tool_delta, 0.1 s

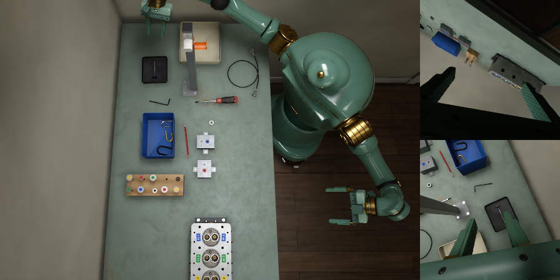R -216 1129 718, -16 88 -44, -98 -9 18, 45. L 459 1231 47, -85 53 4, 13 29 -95, 110. Base. Camera 1447, 0 97 24, 100 0 0

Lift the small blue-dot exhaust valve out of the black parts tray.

R478511549502489496500 L500500500 B500500500
